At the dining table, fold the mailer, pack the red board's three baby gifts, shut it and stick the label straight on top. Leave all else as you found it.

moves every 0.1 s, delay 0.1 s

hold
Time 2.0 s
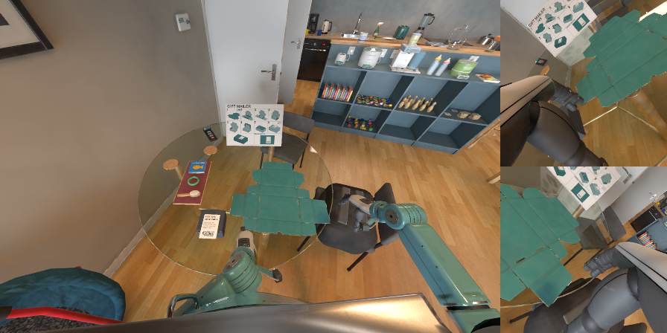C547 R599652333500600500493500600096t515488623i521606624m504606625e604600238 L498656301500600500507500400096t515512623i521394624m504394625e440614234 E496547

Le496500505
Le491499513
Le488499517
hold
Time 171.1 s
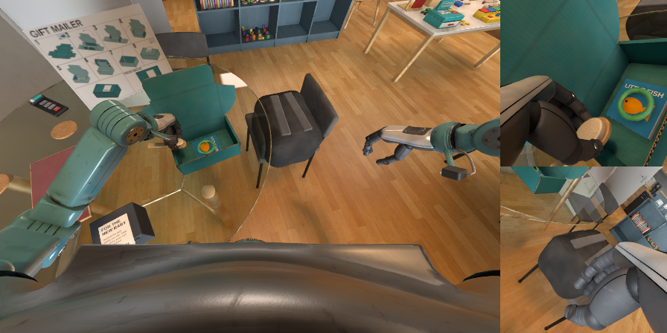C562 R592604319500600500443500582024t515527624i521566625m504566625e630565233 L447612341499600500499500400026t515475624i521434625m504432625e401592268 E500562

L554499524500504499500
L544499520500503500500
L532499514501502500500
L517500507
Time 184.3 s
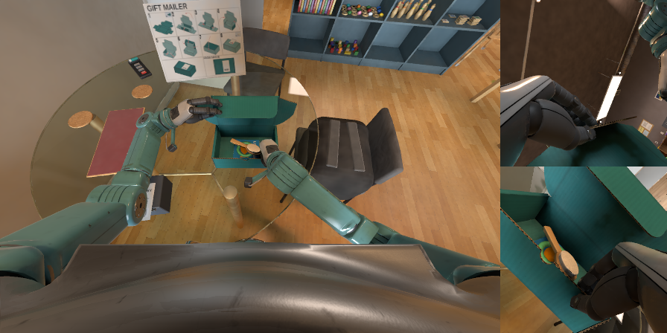C562 R514626328498598518491482598000t515541623i519553625m505552625e576606259 L475596355592526529467592523002t513456624i523444626m505432629e426595282 E500562

L501510501495499505500
L501506498491498503500
Rt501519492i501486494m500492496 L501501494486497501500
R500501500t500506498i501496499m500497499 L501490494483495500500
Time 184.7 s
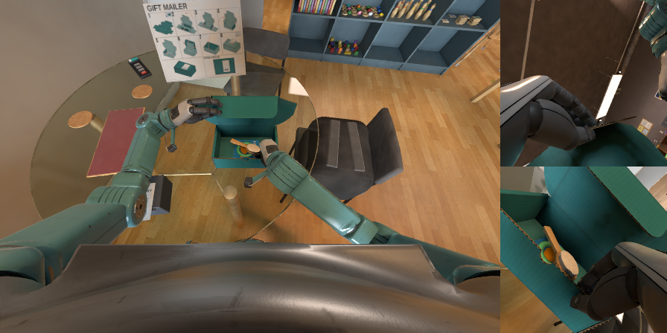C562 R514626328498598518491482598000t515541623i519553625m505552625e576606258 L475595354592527529467593517002t513456624i523445626m505433629e426598278 E500562

R500499500t500499500i499501500m500501500 L501480496481494499500
Rt500499500i499501500 L500478499480495497500t505475487m500517492
Rt500499500i499502500m500502500 L500481500481496497500t504474487m500511495
Rt500499500i499502500m500502500 L501484501482497497500t504472486i497520491m500506497
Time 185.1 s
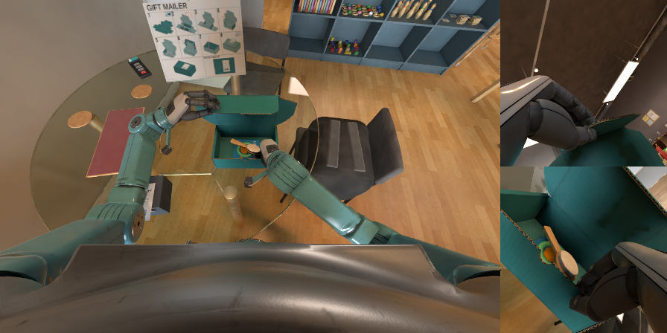C562 R514625328498599517490483598001t515538624i520555625m504554626e576606258 L475587352591530527471595490000t515458624i523445626m505444625e424601270 E500562

Rt500495500i499505500m500507500 L500487502485498498500t502478490i497515494m500503499
Rt500490500i501507500m500510500 L500493502491499499500t501492497i500505498m500501499
Rt500492500i502506500 L500498501t501501500i503500500m500499500
Rt500496500i502504500 L500500500t501501500i502500500m500498500
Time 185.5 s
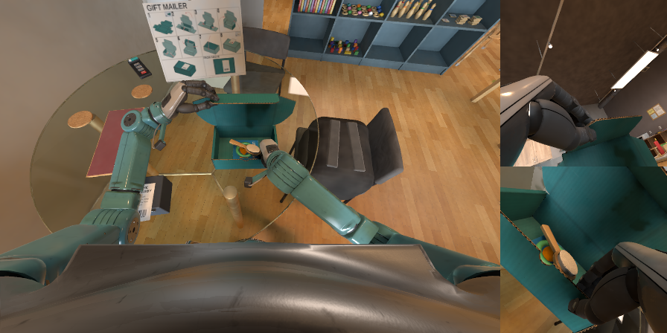C562 R514625328498599517490483598015t515532624i520561625m504562626e576606258 L475583353592532523474593473000t514459624i521444626m505444625e422602269 E500562

Lt500501500i501499500m500497501
Lt500501499i500498499m500497500
Lt500506499i500495499m500494500
Lt500509499i500493499
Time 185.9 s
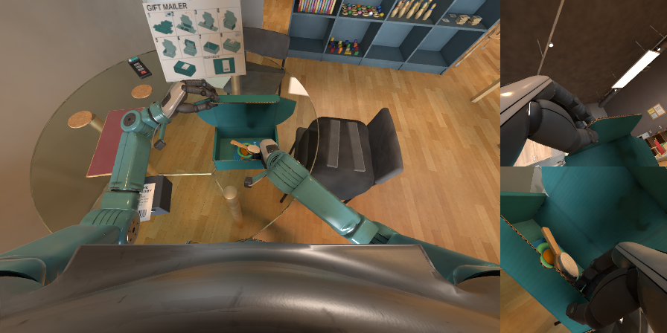C562 R514625328498599517490483598020t515529624i521564625m504564626e576606258 L475583353592533523474593473005t515462624i523442625m505441625e422602269 E500562

Lt500507500i499496500m500498500
hold
R500498500t500499500i500501500m500501499 L498500500t500503501i499498501m500497500
R500487500 L487500500i499498500e490498500
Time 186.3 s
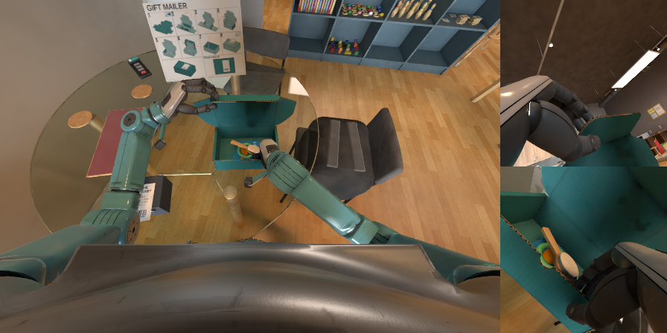C562 R514625328498599517490483598020t515529624i521564625m504564626e576606258 L475583353592533523474593473017t515469624i522437625m505438625e422602269 E500562

R501474501500500501500i500501500 L473501500499500500500e484496499
R509467504499501505500 L459503502497499500500e480494498
R519467507498502511500 L454504503493497500500e478492497
R529476511497502518500 L464508506484494499500e479495490
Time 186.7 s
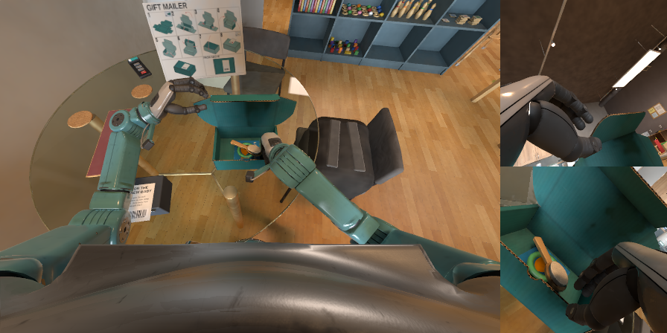C562 R516614329493598516492483598022t515529624i521565625m504565625e577605262 L462583353591533523474592470022t515472625i521435625m505434625e414599268 E500562

R534484513497503522500 L478512508475490499500
R538490514497504524500 L487514509471488499500
R539491514497504525500 L490514509471488499500
R537492516497503525500 L491515510471488499500
